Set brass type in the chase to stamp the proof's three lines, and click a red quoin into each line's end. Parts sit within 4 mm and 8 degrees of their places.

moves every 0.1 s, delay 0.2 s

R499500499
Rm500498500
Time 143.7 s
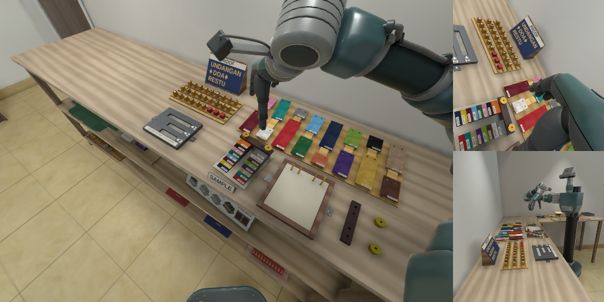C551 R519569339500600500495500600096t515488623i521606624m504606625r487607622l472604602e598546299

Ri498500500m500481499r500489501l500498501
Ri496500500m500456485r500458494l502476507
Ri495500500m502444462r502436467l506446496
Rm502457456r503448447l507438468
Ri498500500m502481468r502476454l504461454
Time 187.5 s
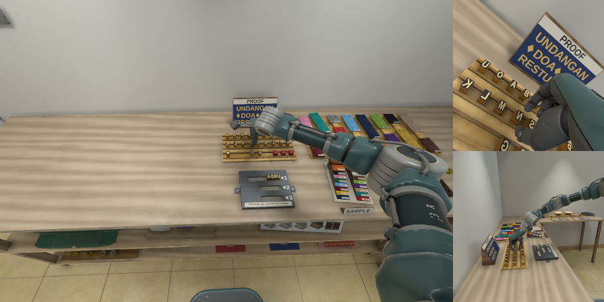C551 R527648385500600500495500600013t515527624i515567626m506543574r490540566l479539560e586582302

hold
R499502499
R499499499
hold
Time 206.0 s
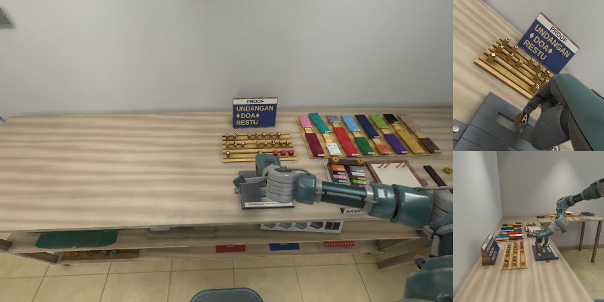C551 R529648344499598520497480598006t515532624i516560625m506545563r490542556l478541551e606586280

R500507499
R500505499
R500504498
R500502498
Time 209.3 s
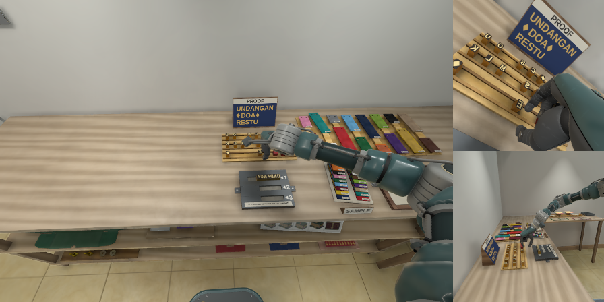C551 R538646370500600501498499600013t515527624i515567625m507543571r490540565l478540559e600579292

R506500523m500500502
R504501514l500499500
Rm499501502
R500499501
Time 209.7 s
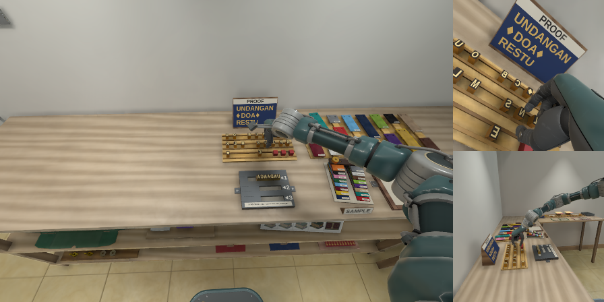C551 R542646382499600500499500600013t515527624i515567625m507543573r490540566l479540559e596579295

hold
hold
R499505503500500499500
R499511506
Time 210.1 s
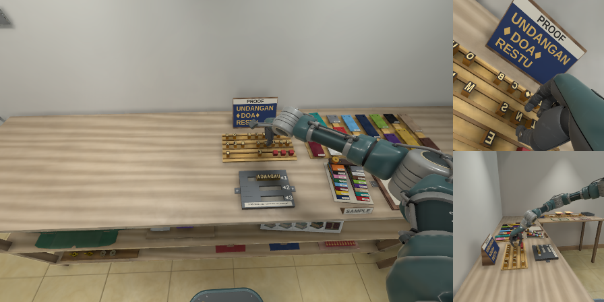C551 R542646384500600501499499600013t515527624i515567625m506544574r490540566l479539559e595579296

R499515505
R500514502
R499508500
hold
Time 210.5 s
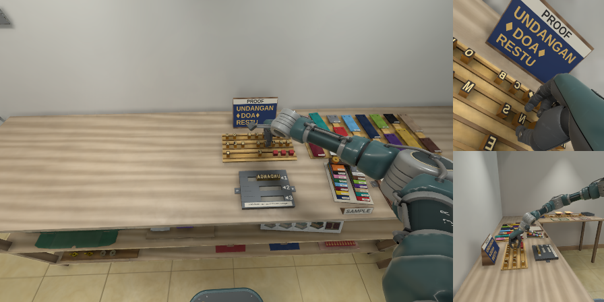C551 R542652386500600500499500600013t515527624i515567625m506544574r490540566l479539559e593582297

hold
hold
Rt500504500i500495500
R499500499
Ri500495500
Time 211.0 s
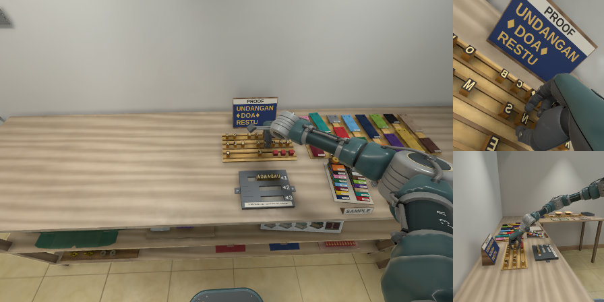C551 R542653386500600501499499600013t515527624i515567625m506544574r490540566l479539559e592582297

R499500499t500503500i501494500
Rt500503500i501494500
Rt500501500i500497499
R499496498t501505499i501494498m500500498r500500498l500501499
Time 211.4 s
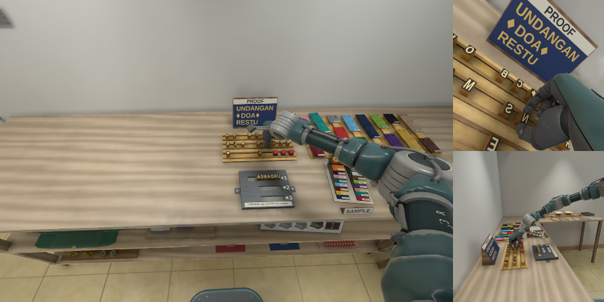C551 R542653386500600501499499600007t515531624i516561626m506544575r490540566l479539559e592582297

R500492498t501510497i501491496m500500497r500500497l501500497
R500487499t502512496i502490496
R499485498t501513496i501489496m500500497r500500497l501501497
R496485494501500500500i502489497m500500497r500500497l501500497
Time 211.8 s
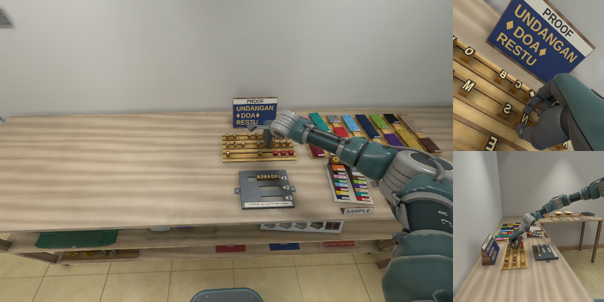C551 R542650386500600501499499600006t515531624i516560625m506544572r490540564l479539557e593581297

R494488486502500500500m500500497e509494495
R489492472504500500500t501511497m500500497r500500497l500500498e514497489
R485496460505499500500
R482498453506499500500m500500497r499500497l500501498
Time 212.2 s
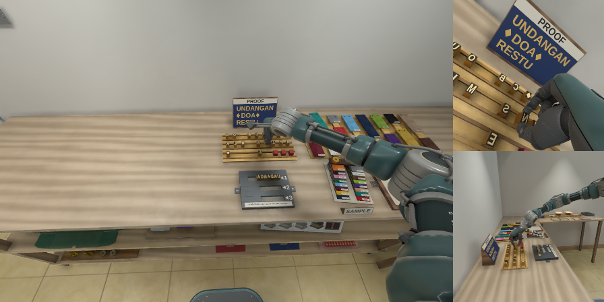C551 R540645380500600504499496600005t515532624i516560626m506544569r491540561l479539554e597579294

R481498452506499500500
R481499452506499500500m500500497r500501498
R482500453506500501500t502512497m500500497l500501499e509507485
R483501456505500501500
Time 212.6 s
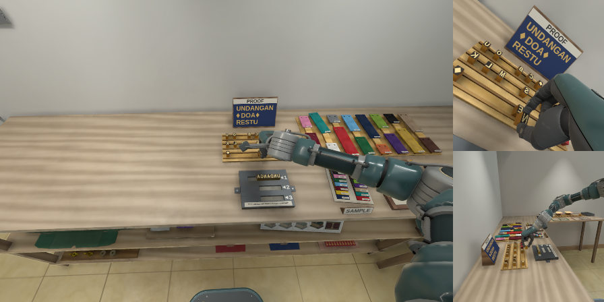C551 R533645362500599513498487599006t515532624i516560626m506544566r490540558l479540552e603582287

R485503462504499500500m500501498r499501499
R488505472503499500500
R492506482502500500500
R496504491r500501499l500501499
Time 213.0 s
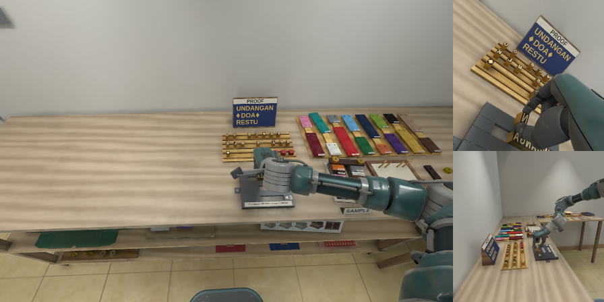C551 R527646347499598519497481598006t515532624i516560626m506545563r490541557l479541551e605585283

hold
hold
R500503500
R501507499500501499500
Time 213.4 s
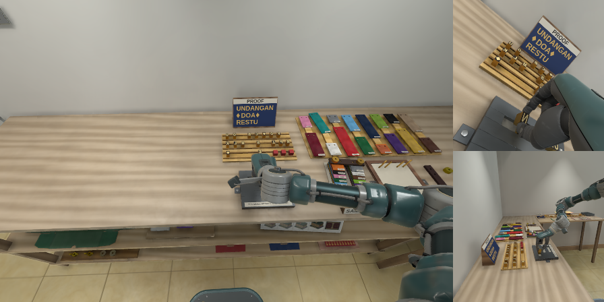C551 R526647344499598520497480598006t515532624i516560626m506545563r490542556l478542551e604587282

R500509498
R500508499
R500505499
R500503499
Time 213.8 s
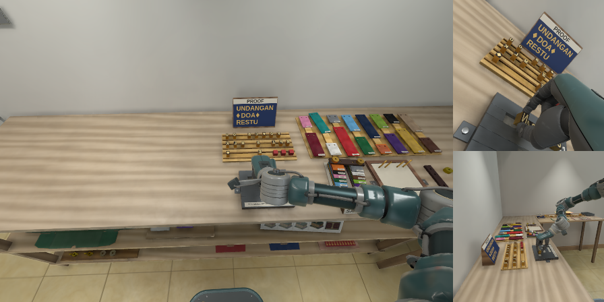C551 R526650344500598520498480598006t515532624i516560626m506545563r490542556l478542551e604589281

R500502498
hold
R500502499496500500500
R500503501492500499500
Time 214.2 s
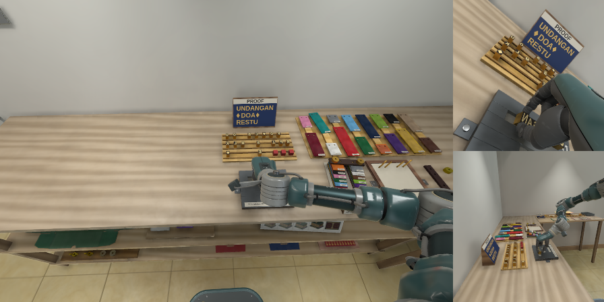C551 R527652344500598520498480598006t515532624i516560626m506545563r490542556l478542551e604589281

R500503504488500499500e496491511
R500502505486500499500e496489513
R500500503490500500500
hold
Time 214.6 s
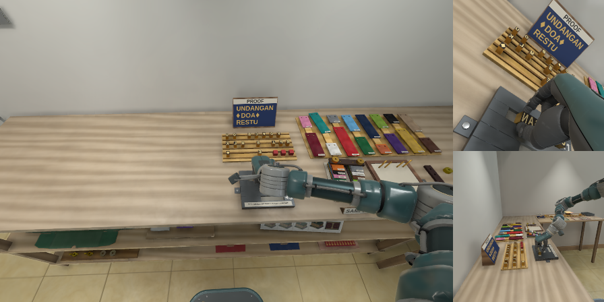C551 R527653345501600505498495600006t515532624i516560626m506545563r490542556l478542551e602587285

hold
hold
R499500499t502508498i501491498r500501500
R499501499t500503499i500497499
Rt500499500i500501500r500499500
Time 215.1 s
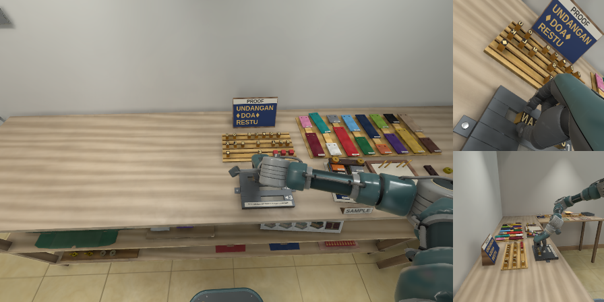C551 R528653345501600501498499600006t515532624i516560626m506545563r490542556l478542551e602586286

Rt500499500r500499500
R499497499t500498500i500502500
R499493499t500498500i500502500
R499488500t500496500i500505500m500500502r500500501l500499501
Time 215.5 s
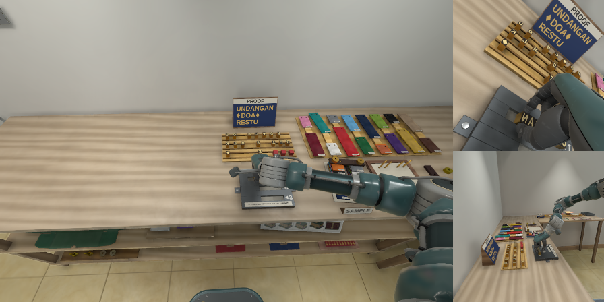C551 R528654345501600501498499600008t516531624i516562626m506545563r490542556l478542551e602586286

R499485501m500501504r500498503l501497503
R501484505t500498500i499503499m500499505r500499506l500499504
R503487512m500498508l501498504
R507492525500499500500m500497505r500500503l500499505
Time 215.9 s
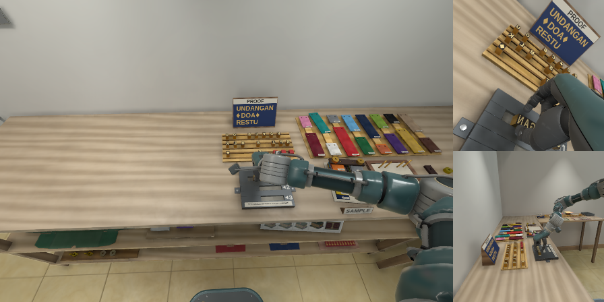C551 R527649345501600501498499600014t515527624i516566626m506546565r490541557l478541552e603585286

R509496537m500499504r500500502
R512498543500499500500m500500502r500500502l500500504e494492511
R512499544m500500502r500500502l501500502e491493513
R513500545500499500500r500500502e489495514
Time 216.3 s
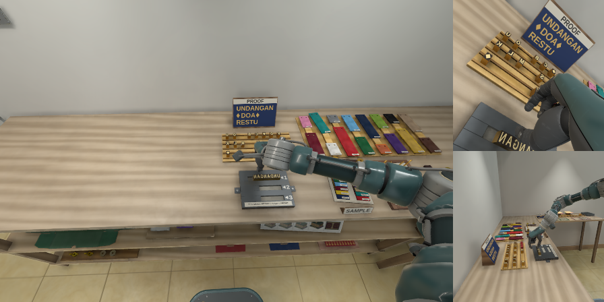C551 R530646355501600501497499600014t515527624i515567625m506543572r490540562l478539557e602582288

R512500545m500501502r500500502e487497514
R513499545501499500500m500501501
R512499544501499500500
R512500541
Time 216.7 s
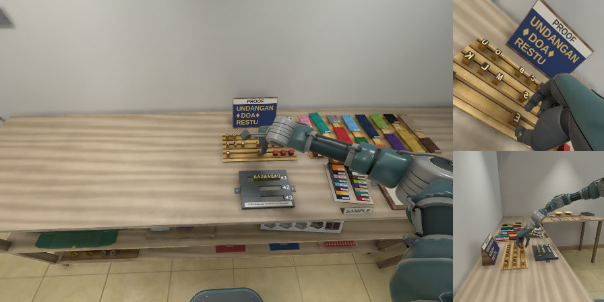C551 R536646375500600500496500600014t515527624i515568625m506543573r490540565l479539559e597580294

R510501535500499500500
R507501525
R504500515
R501500506
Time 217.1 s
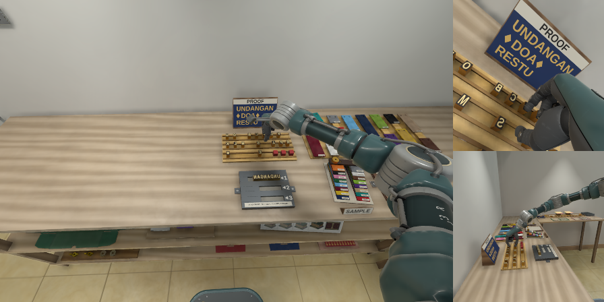C551 R541646393500600500494500600014t515527624i515568625m506544574r490540566l479539559e588580301

R500499501501500500500
hold
hold
R499505502
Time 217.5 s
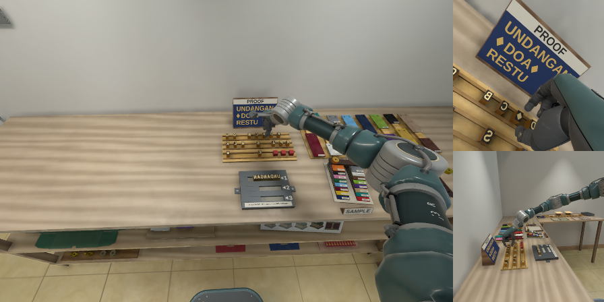C551 R542646397500600501494499600014t515527624i515568625m506544574r490540566l479539559e587580302

R499511506
R498514505
R498513502
R499508499
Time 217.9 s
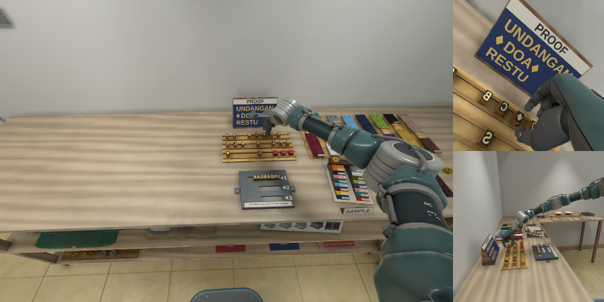C551 R542649398500600501494499600014t515527624i515568625m506544574r490540566l479539559e585581303

hold
hold
R499499499
Rt500503500i500499500
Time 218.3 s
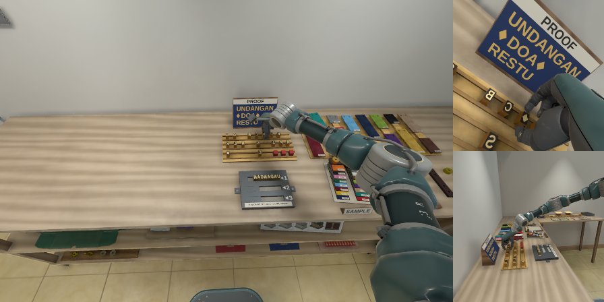C551 R542653399500600501494499600014t515527624i515568625m506544574r490540566l479539559e583583303

Rt500505500i500496500
R499500499
Rt500504500i500496500
Rt499504500i500496500
Rt499499500i500496500
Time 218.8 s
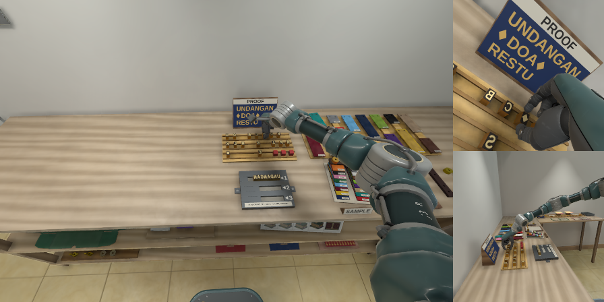C551 R542653399500600501494499600008t515531624i515564625m506544574r490540566l479539559e583583303

Rt500499500i501496500
R499496499t500504499i500498499
R499492498t501510497i501495498m500500498r500500498l500501498e501495503
R499487498t501515496i501491497m500500497r500500497l500500497e503492502
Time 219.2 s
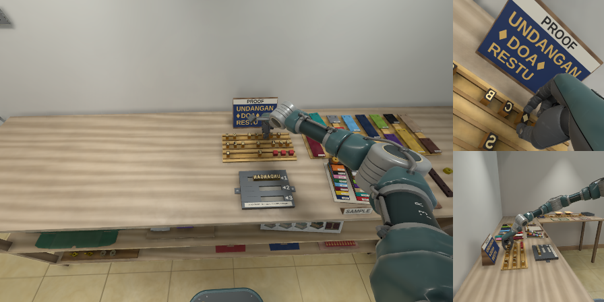C551 R542653399500600501494499600008t515530625i516561626m506544574r490540566l479539559e583583303

R500485498t501512497
R500485493m500500497r500500497l501500497
R501488485501500500500t501509497i501489496m500500497r500500497
R502492471503501500500i502489497m500500497l501501498
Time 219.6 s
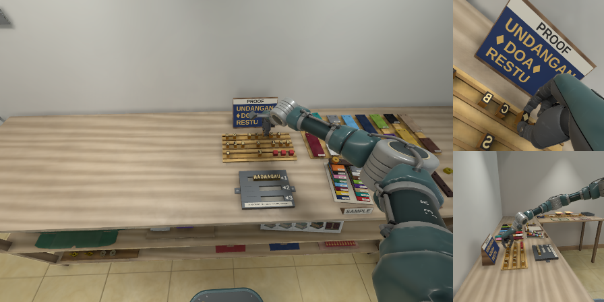C551 R542649399500600501494499600004t515534624i515562625m506544572r490540563l479539557e585580303

R503496459504501500500m500500497r500500497l500500498
R504498452504501500500
R504498451504500500500i501490497m500500497r500501497l500500498e530498471
R503499450504500500500e527498471
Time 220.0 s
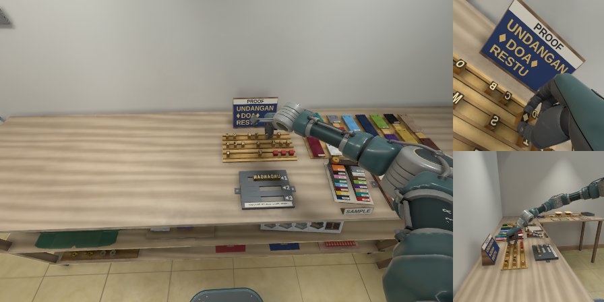C551 R543645388500600504495496600005t515533624i516562625m506544568r490540560l479540554e595580296

R503500450503501501500t502511497m500500497e526496470
R504500450503501501500m500500497r499501499l500501499
R504499451504500500500
R503499450504500500500
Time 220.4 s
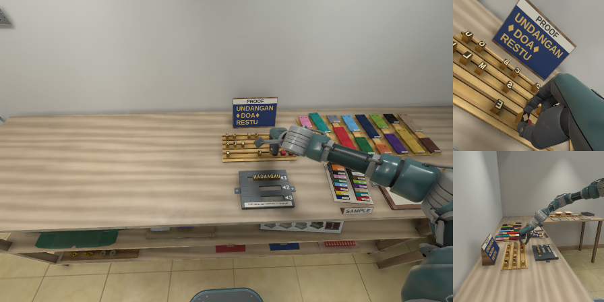C551 R546645366499599511497489599005t515533624i515562625m507544565r491541557l479540552e609578280

R503499451504501500500t501510497m500501499r500501499l500501499
R503501455504501500500
R503503461503500500500
R502505471502500500500
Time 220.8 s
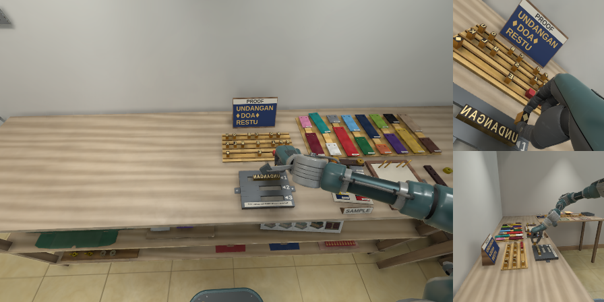C551 R547645346499598518497482598005t516533624i515562625m507545563r490542556l478541551e616577268

R501506482
R499504491
hold
hold
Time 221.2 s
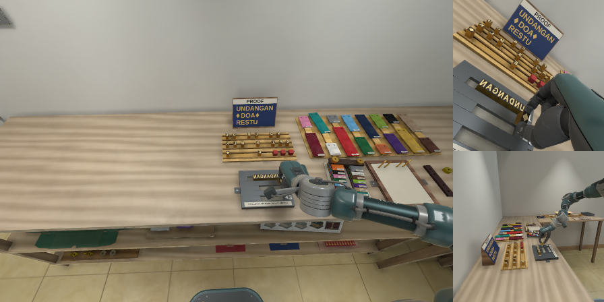C551 R549647335499598520498480598005t516533624i515562625m507545562r490542556l478541551e618577263

hold
R500504499502498500500
R501508498503497500500
R501510497502498500500
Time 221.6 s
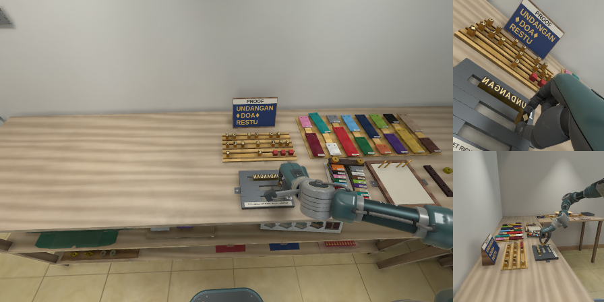C551 R548648335499598521496479598005t516533624i515562625m507545562r490542556l478541551e619577263

R500507498
R499505499
R500503499
R500502498
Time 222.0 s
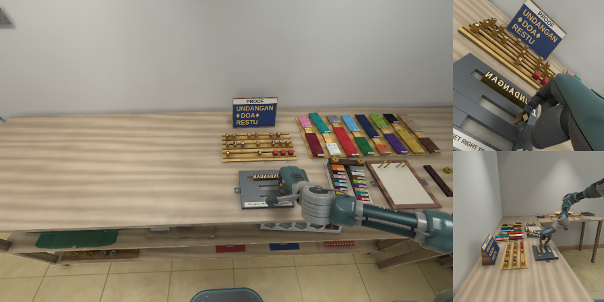C551 R549651335499597523495477597005t516533624i515562625m507545562r490542556l478541551e618578262

R500502498
R500502499496500500500
R500502502492500500500e499495507
R500503504488500499500
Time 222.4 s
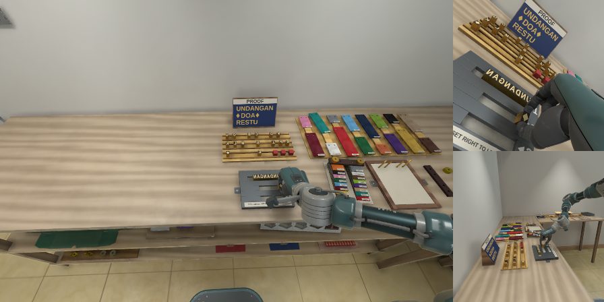C551 R549653334499597522495477597005t516533624i515562625m507545562r490542556l478541551e619578262

R500502504486500499500
R500501503490500500500
hold
hold
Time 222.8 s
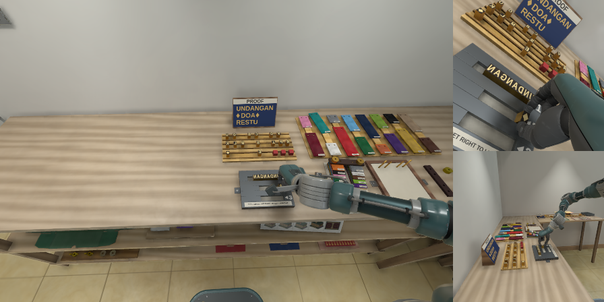C551 R550654336499600504495496600005t516533624i515562625m507545562r490542556l478541551e617576266

hold
Rt500507498i501492498
R499500499t500503499i500497499
Rt500499500i500501500
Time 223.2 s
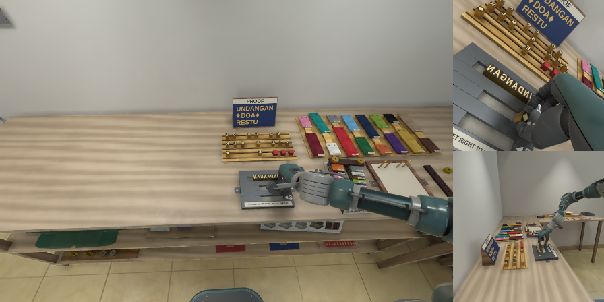C551 R550654336499600504495496600005t516533624i515562625m507545562r490542556l478541551e617576266

Rt500499500i500501500
R499497499t500498500i500502500
R499493499t500498500i500502500
R499488499t500497500i500503500
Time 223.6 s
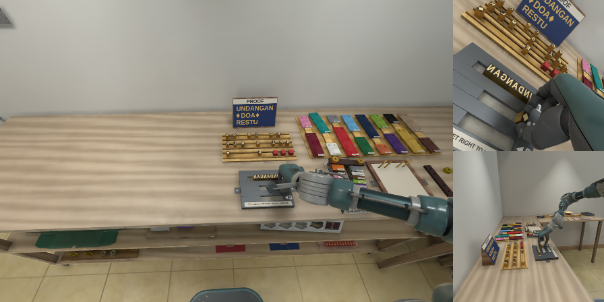C551 R550654336499600504495496600008t515531624i515564625m507545562r490542556l478541551e617576266

R499485500t500497500i500502500m500500502r500499502l500499501
R499483506m500499506r500497503l501497503
R499485515t500498500r500498506l500498505
R499490531499500499500r500499504
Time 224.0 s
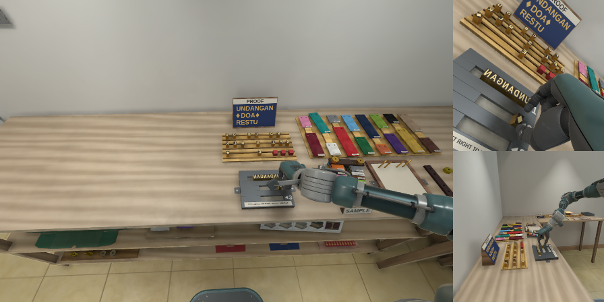C551 R550648337499600504495496600012t515528624i515566625m507545564r490541558l478540552e618574266

R499495544m500498504r500500503l500500502e488502525
R500498552m500498504r500500502l500501503e484503529
R500500554499500500500m500499504r500500502e482504530
R500500554r500500502e479507530
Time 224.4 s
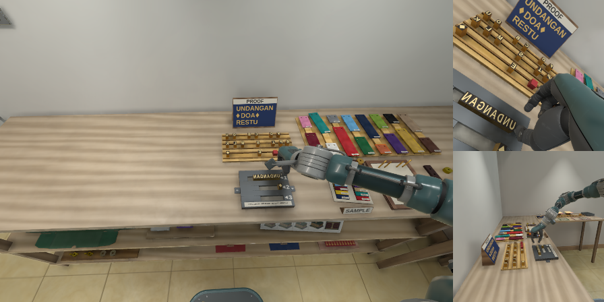C551 R550646353500600503495497600012t515527624i515566625m507542570r490540562l478539556e613575275

R500499553r500500502l501500501e478504530
R500499553m499501502r500500502
R500500553500500499500r500500502l501500501
R499501549l500499501
